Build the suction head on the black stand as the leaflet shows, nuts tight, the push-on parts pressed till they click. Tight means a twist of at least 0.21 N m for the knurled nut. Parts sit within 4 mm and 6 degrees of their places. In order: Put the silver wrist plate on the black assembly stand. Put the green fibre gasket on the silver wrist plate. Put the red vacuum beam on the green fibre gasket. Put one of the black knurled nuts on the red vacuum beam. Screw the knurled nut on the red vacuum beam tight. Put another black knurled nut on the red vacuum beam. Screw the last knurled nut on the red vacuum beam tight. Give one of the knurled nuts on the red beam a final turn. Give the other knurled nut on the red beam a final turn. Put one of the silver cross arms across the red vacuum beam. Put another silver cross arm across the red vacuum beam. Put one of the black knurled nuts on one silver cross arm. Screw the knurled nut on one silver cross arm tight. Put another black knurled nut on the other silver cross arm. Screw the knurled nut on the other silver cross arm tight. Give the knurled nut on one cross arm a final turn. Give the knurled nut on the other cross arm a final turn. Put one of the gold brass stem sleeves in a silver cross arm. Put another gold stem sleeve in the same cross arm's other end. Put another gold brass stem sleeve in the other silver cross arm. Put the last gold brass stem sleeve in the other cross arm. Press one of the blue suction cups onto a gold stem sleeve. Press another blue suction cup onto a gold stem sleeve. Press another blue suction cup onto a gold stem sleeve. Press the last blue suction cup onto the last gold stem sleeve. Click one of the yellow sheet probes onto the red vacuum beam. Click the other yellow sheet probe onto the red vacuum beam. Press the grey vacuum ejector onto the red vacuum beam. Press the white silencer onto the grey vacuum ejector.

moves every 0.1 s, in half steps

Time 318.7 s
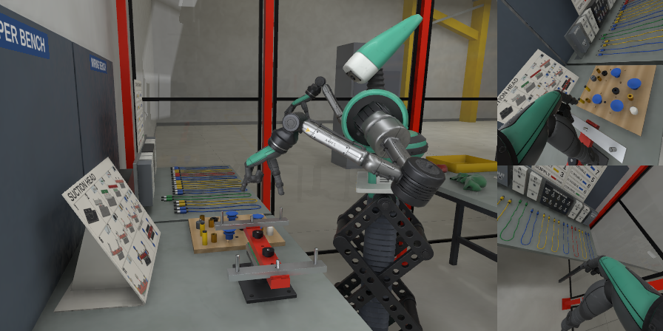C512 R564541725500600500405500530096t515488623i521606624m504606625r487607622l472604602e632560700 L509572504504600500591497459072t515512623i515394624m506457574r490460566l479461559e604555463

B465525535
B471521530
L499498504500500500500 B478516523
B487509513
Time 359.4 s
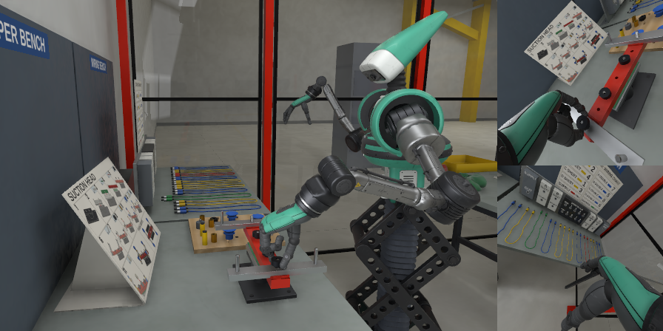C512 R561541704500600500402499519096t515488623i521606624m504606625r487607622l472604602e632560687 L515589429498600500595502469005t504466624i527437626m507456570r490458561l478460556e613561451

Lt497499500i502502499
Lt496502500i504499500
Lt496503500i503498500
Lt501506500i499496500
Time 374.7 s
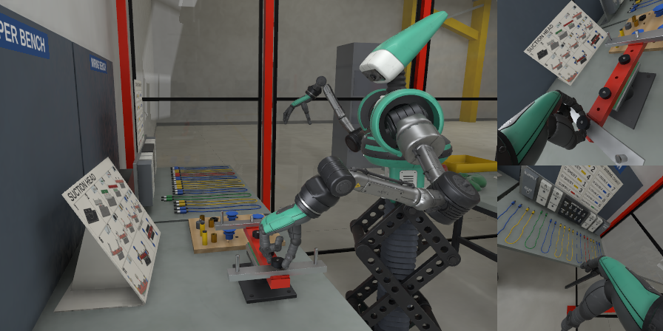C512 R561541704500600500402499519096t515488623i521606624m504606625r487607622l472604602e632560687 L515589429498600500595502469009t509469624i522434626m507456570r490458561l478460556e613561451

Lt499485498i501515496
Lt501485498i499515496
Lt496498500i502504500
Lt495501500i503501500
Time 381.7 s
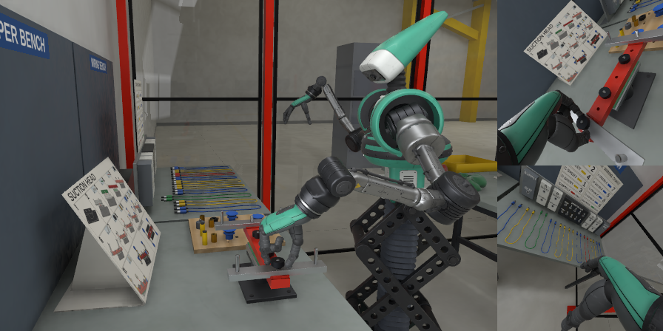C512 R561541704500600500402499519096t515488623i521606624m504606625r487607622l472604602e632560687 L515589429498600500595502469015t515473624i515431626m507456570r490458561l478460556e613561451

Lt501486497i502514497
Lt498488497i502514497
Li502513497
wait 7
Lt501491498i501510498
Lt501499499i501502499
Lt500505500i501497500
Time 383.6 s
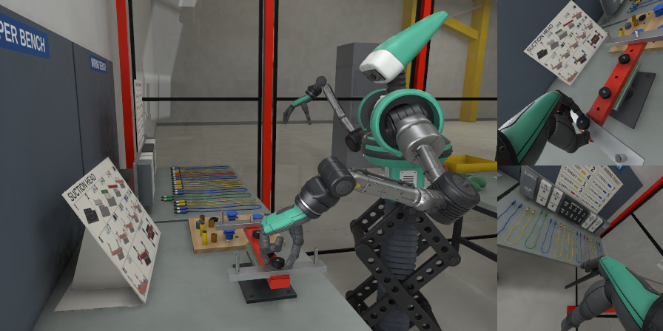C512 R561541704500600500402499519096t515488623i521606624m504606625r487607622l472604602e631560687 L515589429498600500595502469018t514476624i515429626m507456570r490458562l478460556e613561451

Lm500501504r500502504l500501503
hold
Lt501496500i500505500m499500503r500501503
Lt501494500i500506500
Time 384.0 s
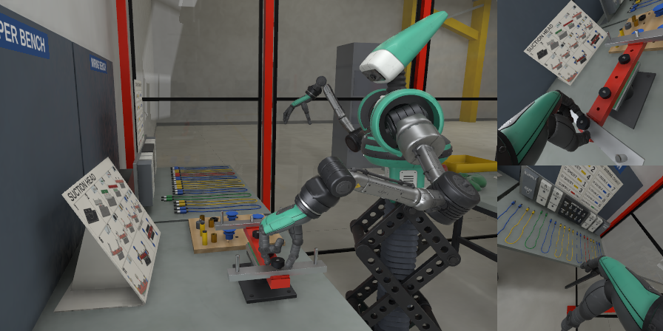C512 R561541704500600500402499519096t515488623i521606624m504606625r487607622l472604602e632560687 L515589429498600500595502469017t515475624i515430626m506457574r490460565l478461559e613561451

Li500506500l501500501
Lt500495500i500501499
Lt500497499i500506498m500500499
Lt501493498i501511497m500500497r500499498l500500498
Lt501491497i501513497r500500497
Lm500500497r500500497l501500497
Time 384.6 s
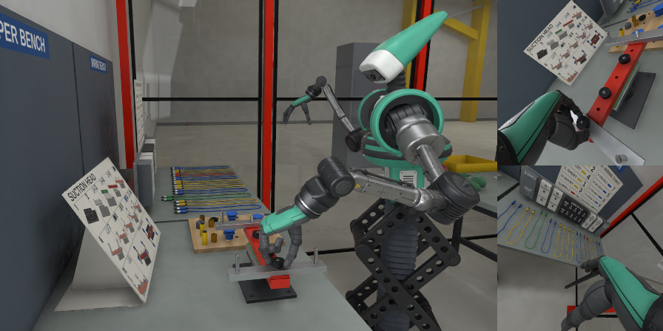C512 R561541704500600500402499519096t515488623i521606624m504606625r487607622l472604602e632560687 L515589429498600500595502469012t515472624i515434625m506456572r490460564l479461558e613561451

Lm500500497r500500497
Lm500500497r500500497l501500497
Lm500500497r500500497
hold
Lm500500497r500500497l500500498
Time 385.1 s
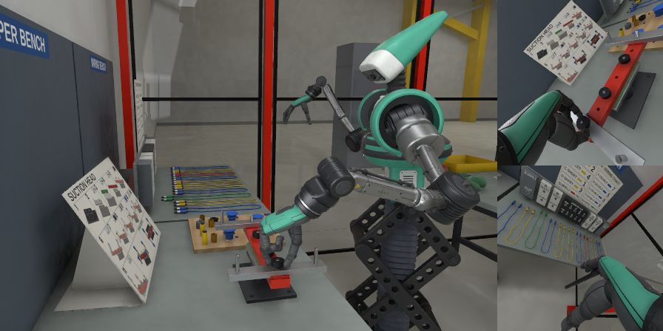C512 R561541704500600500402499519096t515488623i521606624m504606625r487607622l472604602e632560687 L515589429498600500595502469012t515472624i515433625m506456568r491460560l479461555e613561451

hold
Lm500500497r499499498l500499498
hold
Lm500499498r499499499l500499499
hold
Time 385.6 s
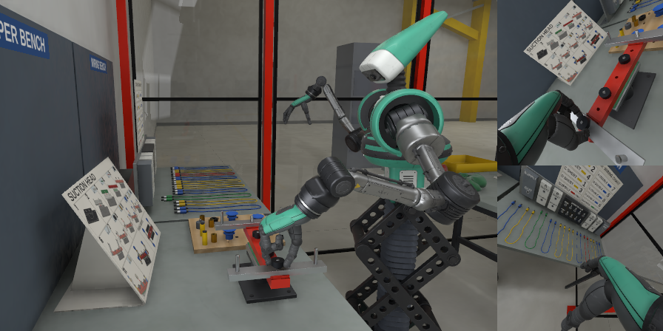C512 R561541704500600500402499519096t515488623i521606624m504606625r487607622l472604602e632560687 L515589429498600500595502469012t515472624i515433625m506456564r490460557l479459552e613561451

hold
Lt500491498m500500499r500498499l500499499
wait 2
Lt501493498i501507498m500500501r500501501l500501501
Lt500503500i500497500m500500502r500501502l500501502
Lt500505500i500495500m500500503r500501503
Lm500500503l501500502
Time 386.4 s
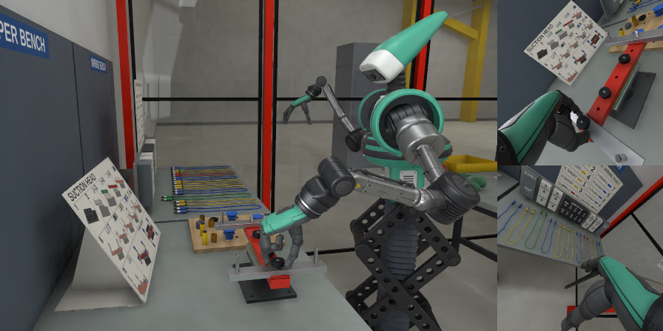C512 R561541704500600500402499519096t515488623i521606624m504606625r487607622l472604602e631560687 L515589429498600500595502469016t515474624i515430625m506455565r490459558l478459553e613561451

Lm500500503r500500502l501500502
Lr500500502
Lt500499500i500501500l500500501
Lt500496500i500505500m500500501l500500501
Lt501490499i501511499r500501501
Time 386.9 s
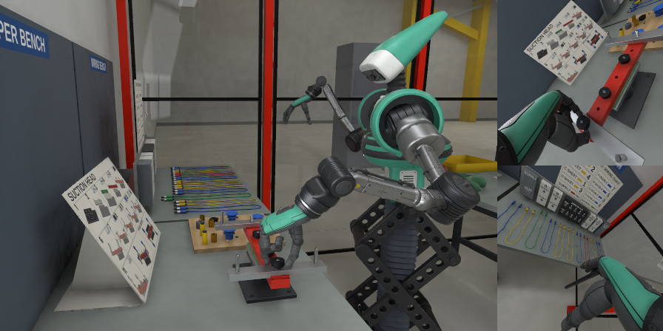C512 R561541704500600500402499519096t515488623i521606624m504606625r487607622l472604602e631560687 L515589429498600500595502469016t515474624i515431626m506455568r490459561l478459555e613561451

Lt501486497i502514497m500500501
Lt498488497i502514497m500500501r500500501l501500501
hold
Lt497488498i503513497m500500501
Lt496488497i504513496
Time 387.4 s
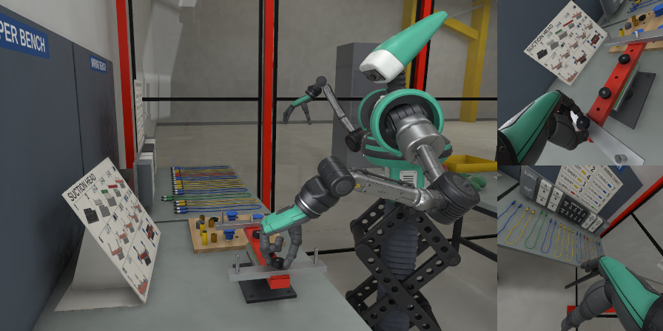C512 R561541704500600500402499519096t515488623i521606624m504606625r487607622l472604602e632560687 L515589430498600500595502469011t512471624i517433626m506456569r490459562l479459556e613561451

Lt496487497i505514496
Lt496486497i505515496m500500501r500500501
Lt497485498i504515497
Lt499484498i502515496
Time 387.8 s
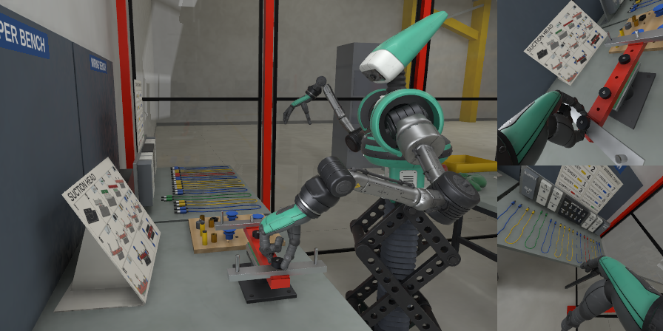C512 R561541704500600500402499519096t515488623i521606624m504606625r487607622l472604602e632560687 L515589429498600500595502469007t504467624i526436626m506456570r490460563l479459556e613561451

Lt501485498i499515496
Lt497498500i502504499
Lt495502500i503501500
Lt496503500i504499500
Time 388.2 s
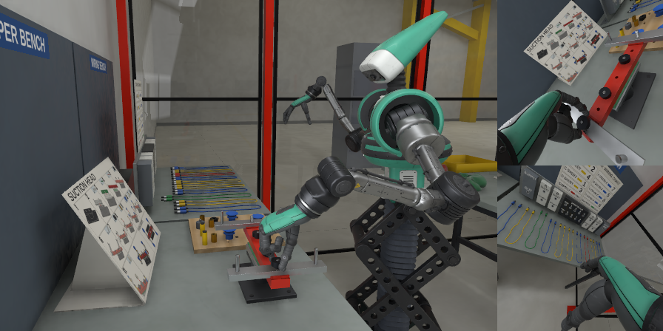C512 R561541704500600500402499519096t515488623i521606624m504606625r487607622l472604602e632560687 L515589429498600500595502469004t498466624i531438626m506456570r490460563l479459556e613561451

Lt500505500i500497500
Lt507508500i493494500
Lt513508500i487493500
Lt515506500i486494500
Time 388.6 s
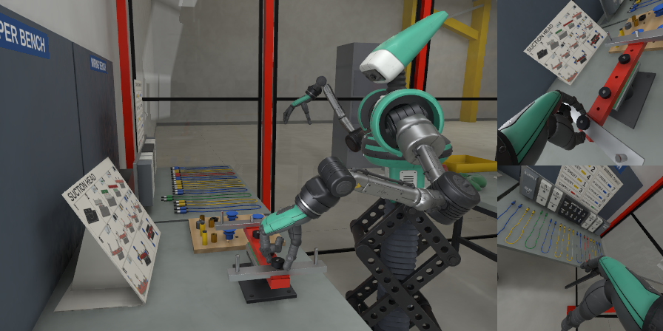C512 R561541704500600500402499519096t515488623i521606624m504606625r487607622l472604602e631560687 L516589429498600500595502469014t505473624i524432626m506456570r490460563l479459556e613561451

Lt510501499i490500499
Lt505494499i496507499
Lt502488498i500513498
Lt501487498i501514498
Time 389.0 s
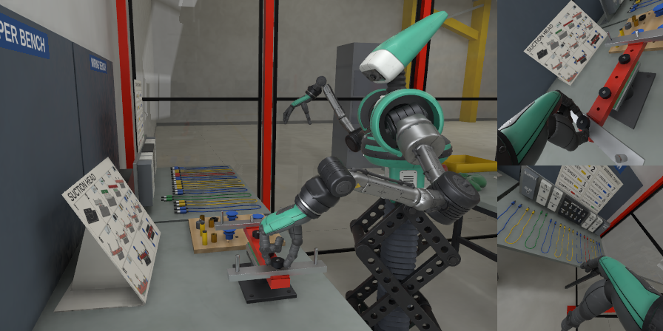C512 R561541704500600500402499519096t515488623i521606624m504606625r487607622l472604602e632560687 L515589429498600500595502469012t514472624i515433626m506456570r490460563l479459556e613561451

Lt498488498i502513497
Li503513496
Lt497488497i505513496
Lt497487497i505514496
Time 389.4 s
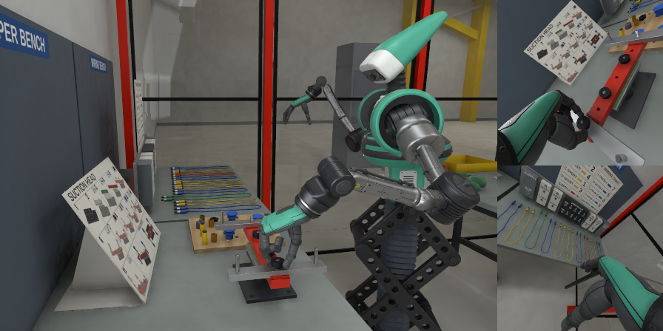C512 R561541704500600500402499519096t515488623i521606624m504606625r487607622l472604602e632560687 L515589429498600500595502469011t510471624i518434626m506456570r490460563l479459556e613561451

Lt497486497i505514496
Lt498485498i503515497
Lt499485498i502515496
Lt501485498i500515496
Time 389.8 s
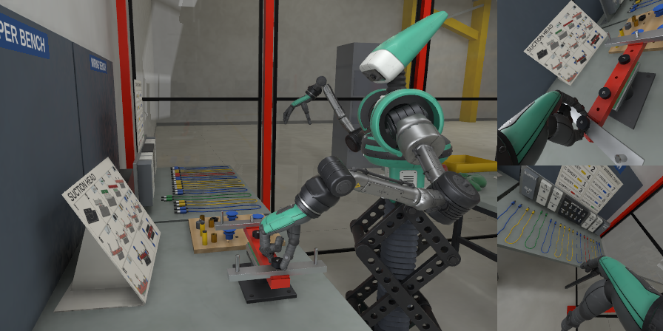C512 R561541704499600500402499519096t515488623i521606624m504606625r487607622l472604602e632560687 L516589430498600500595502469005t502466624i526437626m506456570r490460563l479459556e613561451

Li499514496
Lt497501500i504501500
Lt496503500i505499500
Lt497505500i502497500
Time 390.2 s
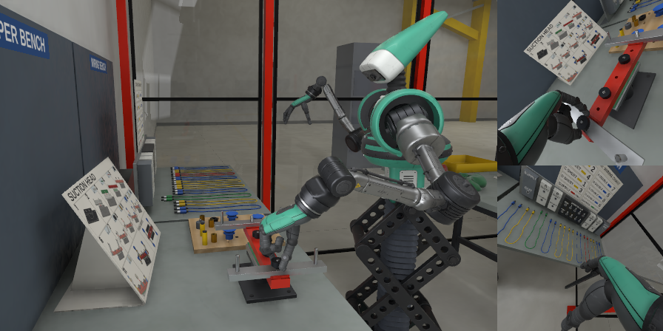C512 R561541704500600500402499519096t515488623i521606624m504606625r487607622l472604602e632560687 L515589429498600500595502469004t498466624i532438626m506456570r490460563l479459556e613561451

Lt503507500i496494500
L500500500t511509500i489492500
Lt515507500i485493500
Lt512503500i488498500
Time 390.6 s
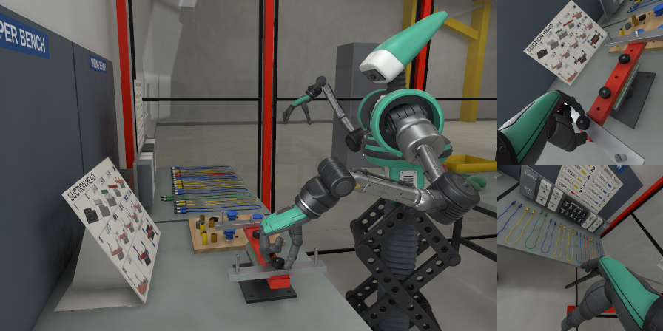C512 R561541704500600500402499519096t515488623i521606624m504606625r487607622l472604602e631560687 L515589429498600500595502469018t511475624i518429626m506456570r490460563l479459556e613561451

Lt507496499i494504499
Lt503490498i499511498
Lt502486497i501514497
Lt498488498i502513498
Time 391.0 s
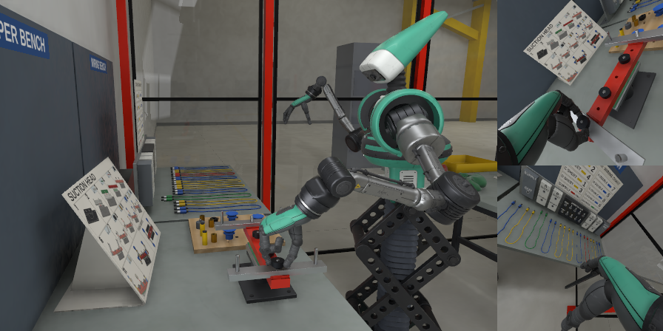C512 R561541704500600500402499519096t515488623i521606624m504606625r487607622l472604602e631560687 L515590429498600500595502469011t515471623i515434625m506456570r490460563l479459556e613561451

Li503512497
Lt497488498i504512497
Lt497487497i504513496
Lt497487497i504513496
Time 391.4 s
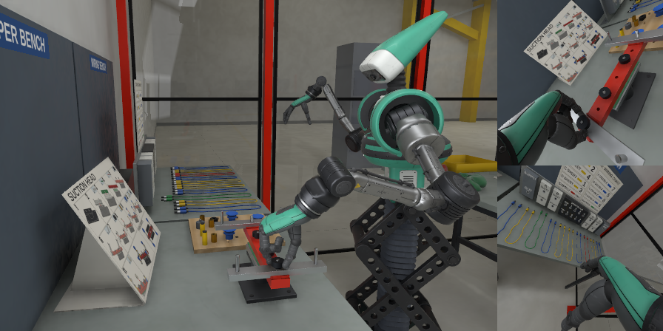C512 R561541704500600500402499519096t515488623i521606624m504606625r487607622l472604602e632560687 L515589429498600500595502469010t509470624i520434626m506456570r490460563l479459556e613561451

Lt498486497i504514496
Lt499485498i503514497
Lt500485498i501515496
Lt501486498
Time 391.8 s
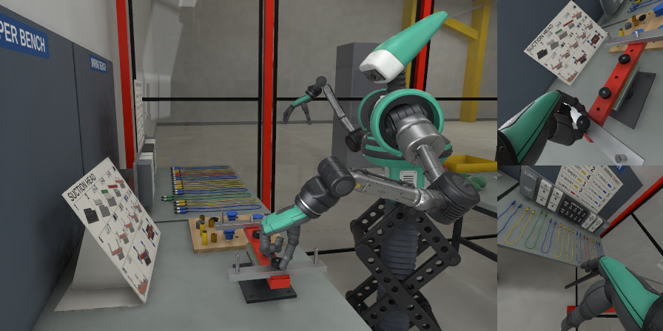C512 R561541704500600500402499519096t515488623i521606624m504606625r487607622l472604602e632560687 L515589429498600500595502469003t502465624i528438626m506456570r490460563l479459556e613561451

Lt496499500i503502500
Lt495503500i504499500
Lt496504500i504498500
Lt500506500i499496500
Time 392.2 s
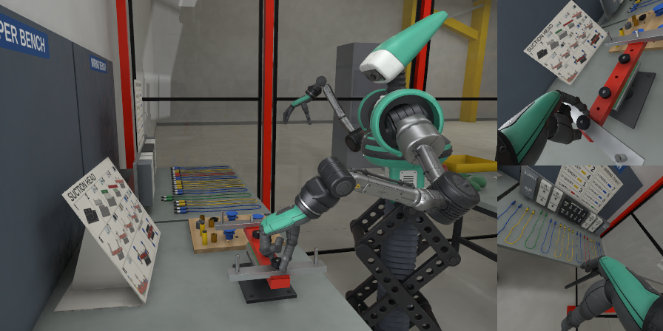C512 R561541704500600500402499519096t515488623i521606624m504606625r487607622l472604602e631560687 L515590429498600500595502469006t497467624i532437626m506456570r490460563l479459556e613561451

Lt508508500i492493500
Lt514508500i486493500
Lt514506500i486495500
Lt509500499i492501499
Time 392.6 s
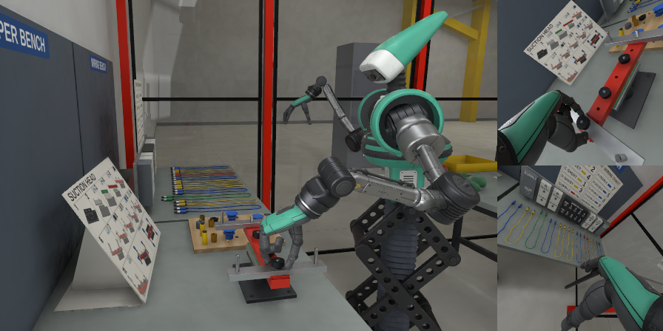C512 R561541704500600500402499519096t515488623i521606624m504606625r487607622l472604602e631560687 L515589429498600500595502469018t512476624i516429626m506456570r490460563l479459556e613561451

Lt504492499i497508499
Lt502486498i501514498
Lt499488498i502513498
Lt498489497i502512497
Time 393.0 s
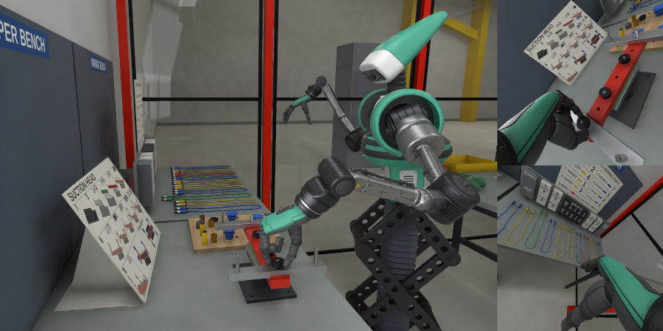C512 R561541704500600500402499519096t515488623i521606624m504606625r487607622l472604602e631560687 L515589429498600500595502469011t514471624i516434626m506456570r490460563l479459556e613561451

Lt498489497i503512496
Lt497488497i504513496
Lt496487497i504513496
Lt497486498i504514497
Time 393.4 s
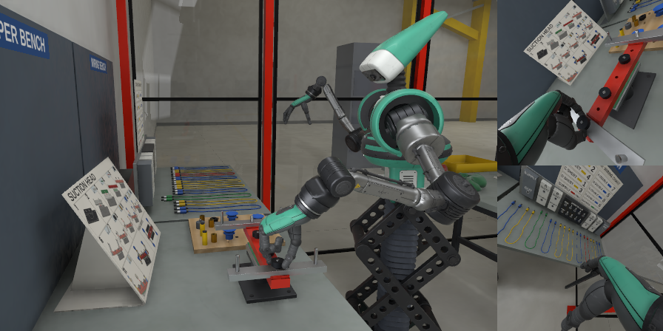C512 R561541704500600500402499519096t515488623i521606624m504606625r487607622l472604602e632560687 L515589429498600500595502469009t508469624i521435625m506456570r490460563l479459556e613561451

Lt497486498i503514497
Lt499485498i502515497
Li500515496
Lt496498500i503503499
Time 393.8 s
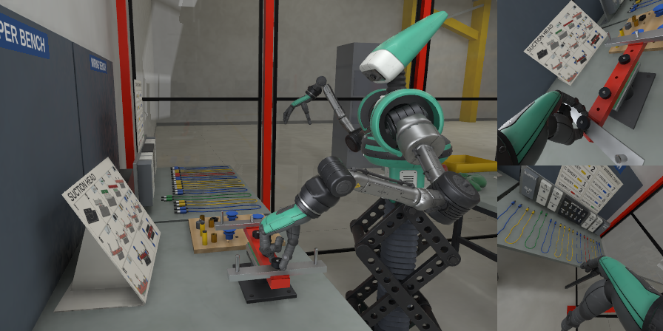C512 R561541704500600500402499519096t515488623i521606624m504606625r487607622l472604602e632560687 L515589429498600500595502469003t502465624i528438626m506456570r490460563l479459556e613561451

Lt495501500i503501499
Lt495503500i504499500
Lt498504500i501497500
Lt505507500i495494500
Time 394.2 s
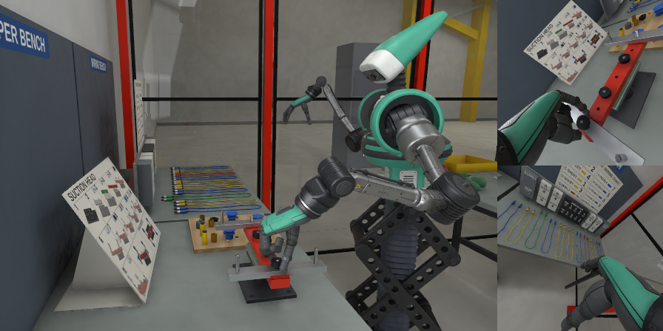C512 R561541704500600500402499519096t515488623i521606624m504606625r487607622l472604602e631560687 L515590429498600500595502469008t498468624i531436626m506456570r490460563l479459556e613561451

Lt512508500i488492500
Lt515507500i485494500
Lt511502499i489499499
Lt506495499i495506499
